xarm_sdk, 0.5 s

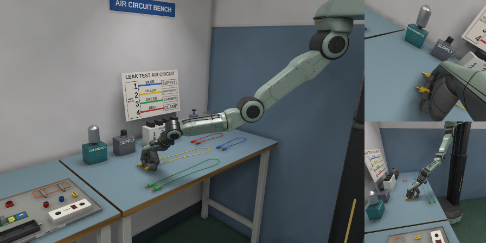R 722 378 818, 4 13 -99, 95 -31 0, 0, tips 22 43 127, 25 68 130, 8 53 79, -13 49 71. Base. Camera -54 1319 1413, 51 -81 -28, -84 -54 3
arm.set_servo_cartesian([721.8, 378.2, 817.8, -179.8, -8.0, 72.0])
arm.set_gripper_position(0)
arm.move_thumb(21.7, 42.8, 127.3)
arm.move_index(24.7, 68.4, 129.7)
arm.move_middle(8.0, 52.8, 79.0)
arm.move_ring(-13.5, 49.5, 71.2)
base.move(0.0, 0.0, 0.0)

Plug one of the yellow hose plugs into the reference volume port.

arm.set_servo_cartesian([699.7, 374.8, 874.1, -173.2, -10.2, 70.9])
arm.set_gripper_position(2)
arm.move_thumb(26.3, 70.1, 110.0)
arm.move_index(30.1, 42.3, 111.1)
arm.move_middle(8.0, 53.3, 76.3)
arm.move_ring(-13.5, 50.4, 68.6)
